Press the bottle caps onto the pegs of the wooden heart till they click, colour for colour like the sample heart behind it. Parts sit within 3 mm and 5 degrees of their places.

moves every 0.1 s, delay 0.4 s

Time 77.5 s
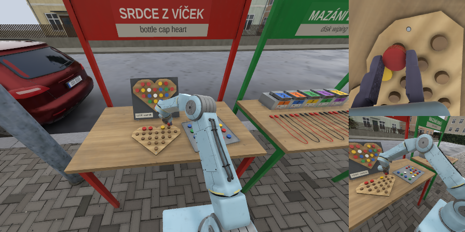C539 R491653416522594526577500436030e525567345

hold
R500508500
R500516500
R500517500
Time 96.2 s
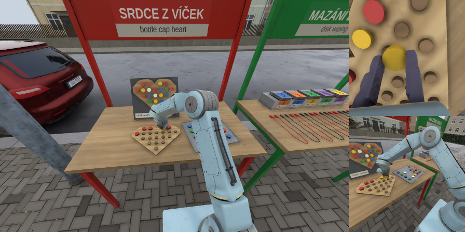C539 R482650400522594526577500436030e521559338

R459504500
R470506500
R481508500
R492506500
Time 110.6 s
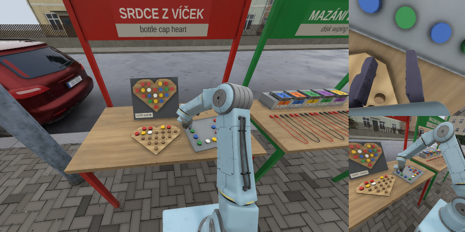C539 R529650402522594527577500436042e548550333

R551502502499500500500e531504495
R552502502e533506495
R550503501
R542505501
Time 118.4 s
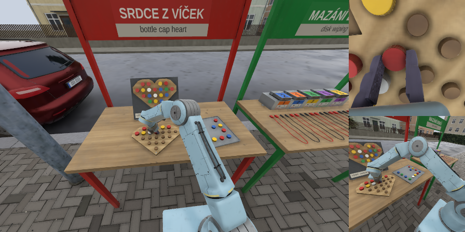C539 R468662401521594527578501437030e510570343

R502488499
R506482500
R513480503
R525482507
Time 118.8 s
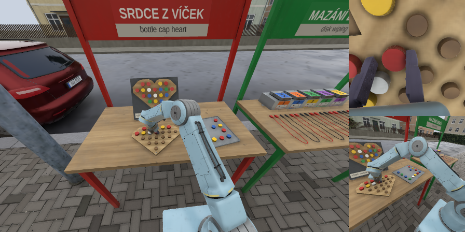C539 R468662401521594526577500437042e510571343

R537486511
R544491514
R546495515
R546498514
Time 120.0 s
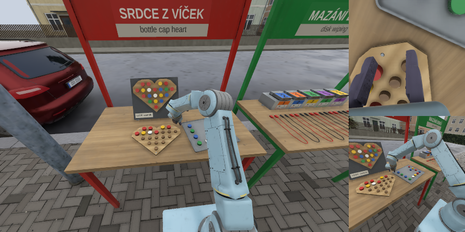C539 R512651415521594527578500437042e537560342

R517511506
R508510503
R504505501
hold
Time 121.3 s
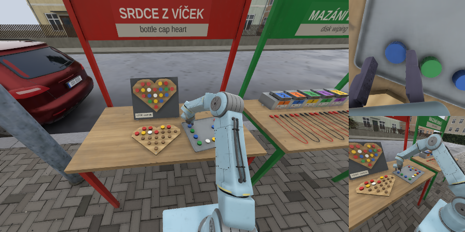C539 R533659421521594527577500437042e550565345

hold
hold
hold
R500500500500500500460
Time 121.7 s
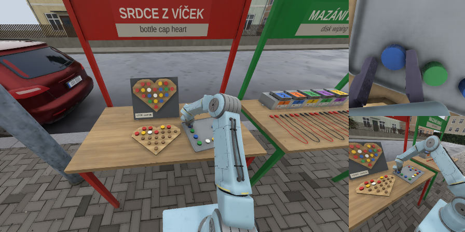C539 R533663421521594527578500437042e549567347

R500500500500500500460
R500500500500500500461
hold
hold
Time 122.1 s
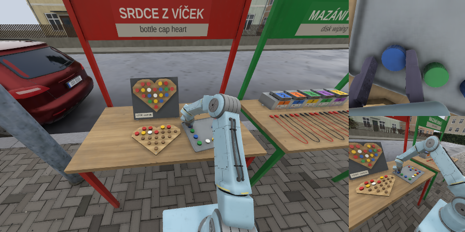C539 R533664422521594527578500437041e549568347

hold
R500495500
R499488500
R495481499
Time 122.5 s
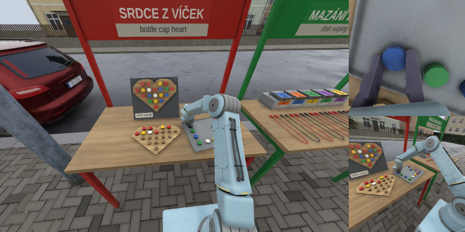C539 R533664422521594527578500437031e549568347

R489479496
R478479492
R466482488
R458487486
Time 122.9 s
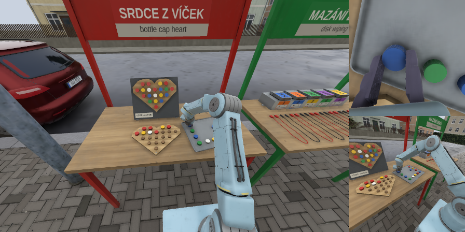C539 R532660421521594527578500437030e549567346

R455492485
R454495484
R454498484e476500498
R454500484e475502499
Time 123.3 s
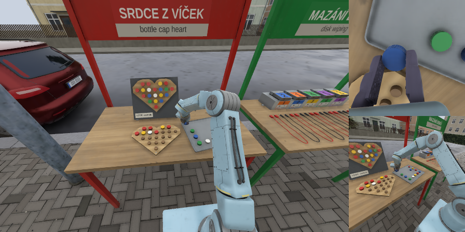C539 R521652417521594527578500437030e544561343

R454502484e473503499
R457503485e474505499
R463504488e477506499
R472505491e482506500
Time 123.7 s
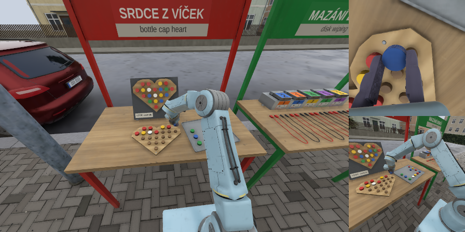C539 R501650410521594526578500437030e533559341

R481507493e487505501
R489507496e492505502
R496504499e497503502
Re499501501
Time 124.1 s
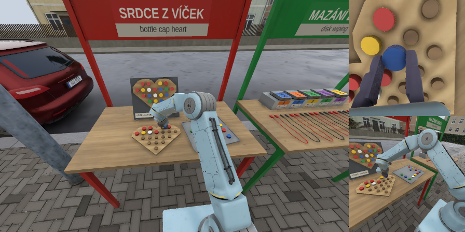C539 R484651404521594526578500437030e523561340

hold
hold
R500508500
R501516500
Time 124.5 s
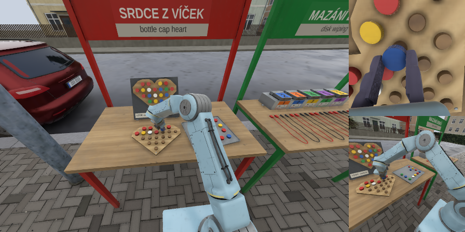C539 R480654403521594526578500437030e519563340

R501517500500500499500
R500512499
R499511499
R500512500
R500512500
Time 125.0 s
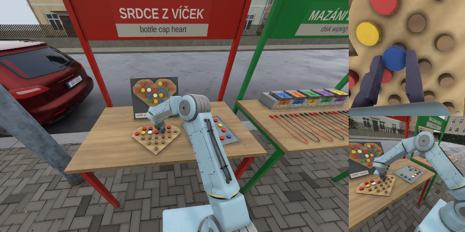C539 R480657403521594526578500437030e518565341

R500514500
R500515500
R500514500
R500508500
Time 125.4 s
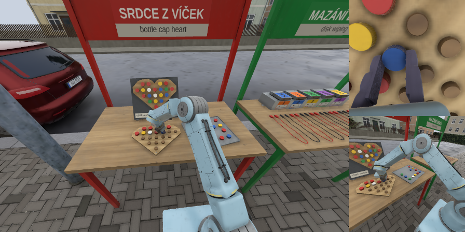C539 R480662403522594527578500437030e517567343

R500502500
R500501500
R500501500499500500500
hold
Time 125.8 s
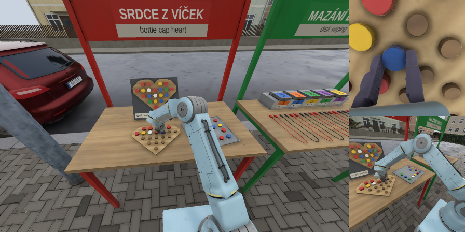C538 R479662403522594528577501437030e516567343

hold
R500501500499500500511
hold
hold
hold
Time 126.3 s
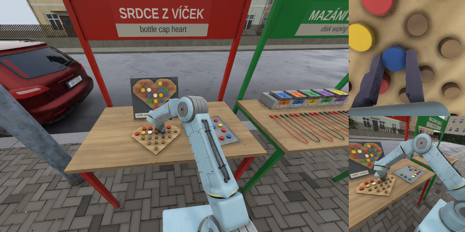C539 R480662403522594527577500437030e517567343

R500496500
R501488499
R507481499
R515479500
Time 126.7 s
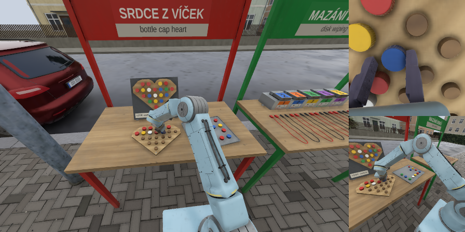C539 R480662403522594526577500437042e517567343

R526483502
R537487503e528485495
R545491503e532486495
R549494503
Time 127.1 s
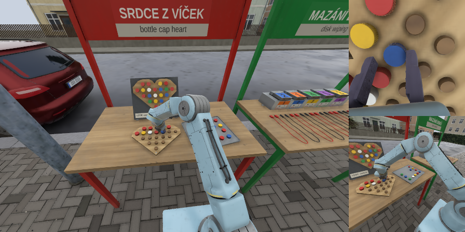C539 R481657402522594526577500437042e519564341

R549497503
R550499504
R550501504
R549502504
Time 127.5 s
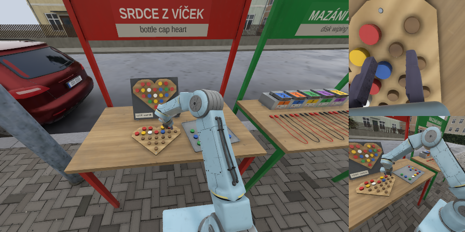C539 R496651404522594527577500437042e529558338

R545504503
R539506503
R530508502
R519511502
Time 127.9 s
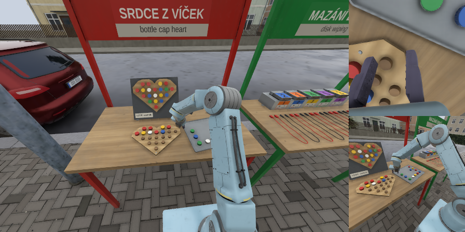C539 R518651405522594527578500437042e542554336

R509510501
hold
R501500500
hold
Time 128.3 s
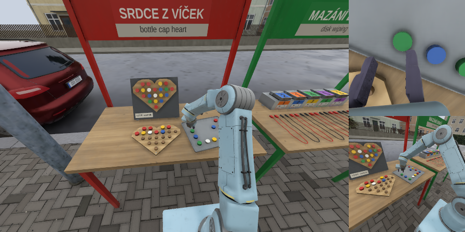C539 R535653407522594527577500437042e550553335

hold
R500509500
R500517500
R499518500
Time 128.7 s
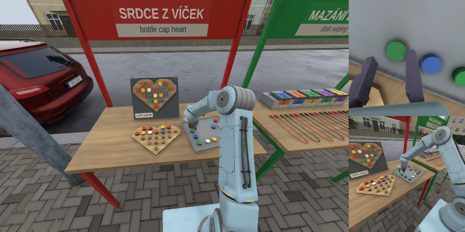C539 R537655407522594527577500437042e551554336

R499514500
R499509501e502506505
R499506501
R499503501
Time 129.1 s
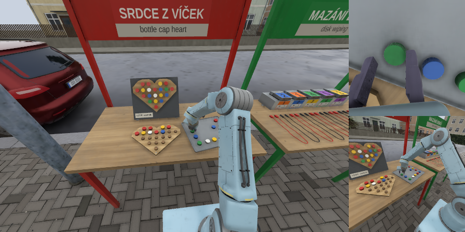C539 R537660407522594527577500437042e551556338

hold
hold
hold
R500499500500500500460
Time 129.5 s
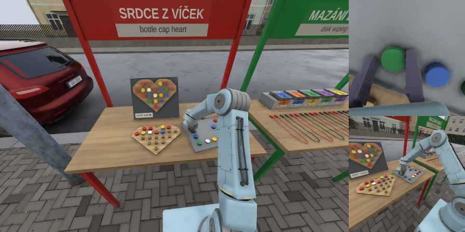C539 R537664407522594527577500437042e551559340

R500500500500500500460
R500500500500500500460
hold
hold
hold
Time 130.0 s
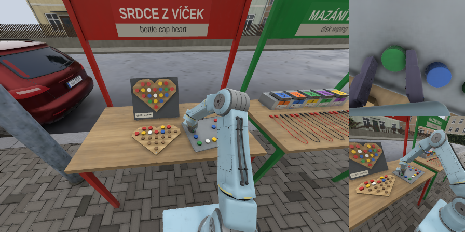C539 R537664407522594527577500437040e551559340

R500496500
R500488500
R496481500
R488478499
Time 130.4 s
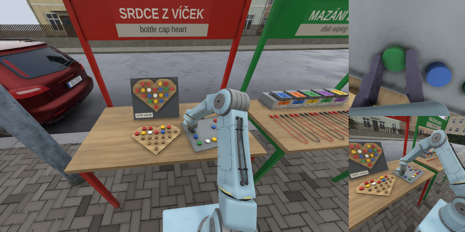C539 R537664408522594527577500437031e551559341

R477480498
R465481498
R457486498
R453491497
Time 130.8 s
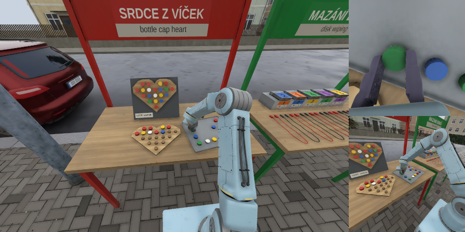C539 R536659408522594527578500437030e551557338

R453496497
R453500497
R455503497
R460504498
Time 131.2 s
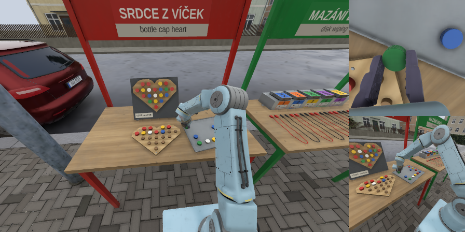C539 R522651406522594527577500437030e544554336

R470505498
R480508499
R489507499
R495503500
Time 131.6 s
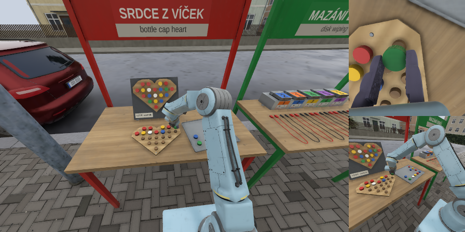C539 R502651405522594526577500437030e532556338

R499501500
hold
hold
R501509499
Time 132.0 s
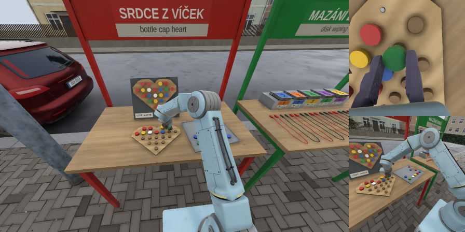C539 R492653404522594526577500437030e526560339

R501517499e501509507
R500517500
R500512501
R500511500
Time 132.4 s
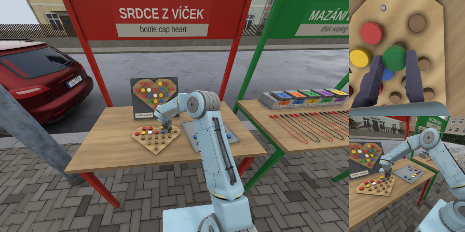C539 R492654404522594526577500437030e525560340

R500512500
R500511500
R500514499
R501515499
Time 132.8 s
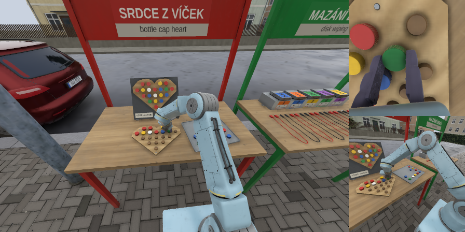C539 R492660404522594526577500437030e525563342

R501514499
R501508500
R501503499
R501501499
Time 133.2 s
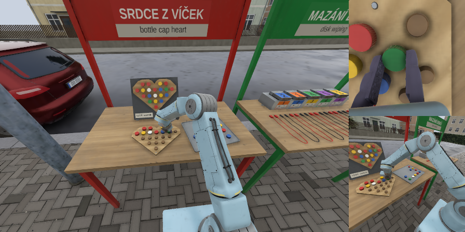C538 R491662405521594528577501437030e524564343

hold
hold
R500501499499500499511
hold
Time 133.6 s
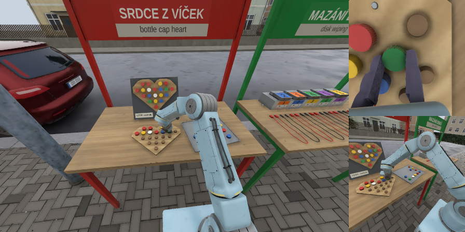C539 R492662404521594528577501437030e525564342

hold
R501500501
R501496500
R502488499
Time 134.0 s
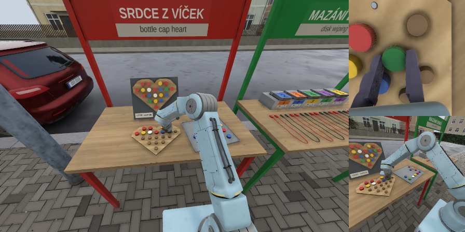C539 R492662404521594527577501436034e525564342

R507481497
R516480497
R528482496
R541487494
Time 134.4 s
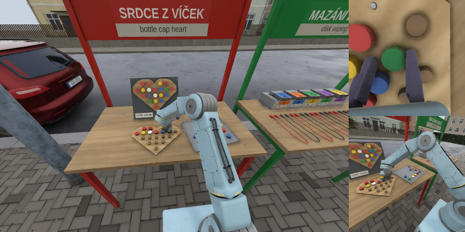C539 R492661404522594527577500437042e525564342

R550491492
R552495491
R553498491
R553499492e532490489
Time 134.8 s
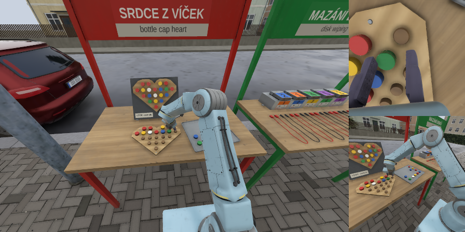C539 R501653402522594527577500437042e530557338

R553499492
R553499492
R553500492
R552500492
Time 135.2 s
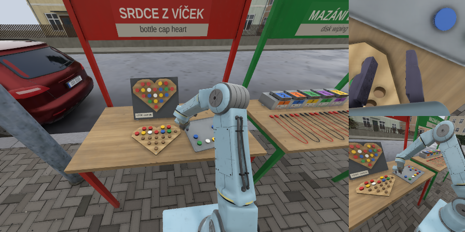C539 R524651399522594527577500437042e543550332

R552501492499500501500
R553501492
R554501492
R553501492
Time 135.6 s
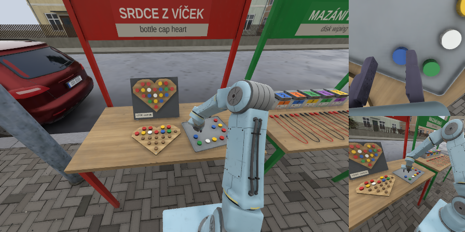C539 R547650396522594527577500437042e555546327

R548503493
R542506494
R533508495
R520511497
